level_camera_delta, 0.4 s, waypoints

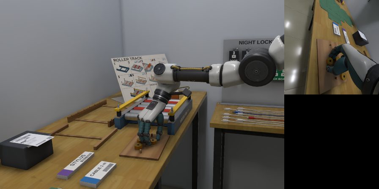R 24 356 825, 0 100 0, -76 0 -66, 35, tips 14 22 124, 24 72 125, 6 72 126, -10 40 66, -22 39 59. Base. Camera 380, -1 22 97, 100 4 0

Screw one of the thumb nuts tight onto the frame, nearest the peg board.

R500500500500500500480t501513498i499489499m500489498r500500500l501500499 B500500500
